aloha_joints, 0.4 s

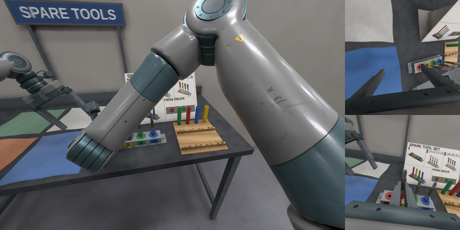R joints 127 -7 -115 120 -127 90 -46, 599 108 153, 93 1 -37, 1 -100 0, 11. L joints 116 45 -113 72 -49 82 -157, 691 308 130, 0 -42 -91, 1 -91 42, 128. Torso joints 552. Base. Head -11 32. Camera 143 -15 450, 83 -17 -53, -20 -98 0
[2.023, 0.789, -1.972, 1.263, -0.852, 1.425, -2.739, 1.00, 2.214, -0.129, -2.007, 2.091, -2.220, 1.566, -0.801, 0.09, 0.552, 0.000, 0.000, 0.000, -0.201, 0.550]

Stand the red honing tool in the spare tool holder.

[2.024, 0.789, -1.972, 1.264, -0.852, 1.424, -2.738, 1.00, 2.166, -0.202, -2.029, 1.903, -2.255, 1.503, -0.874, 0.00, 0.552, 0.000, 0.000, 0.000, -0.201, 0.550]
